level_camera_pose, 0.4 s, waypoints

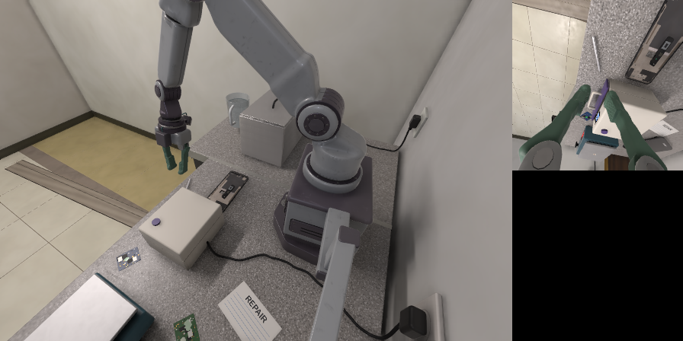R -232 422 464, -11 98 -17, 89 2 -45, 24. Camera 551, 0 69 73, 100 0 0
R442605366489598483589502455024

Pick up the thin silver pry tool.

R441627367499597477600500496024
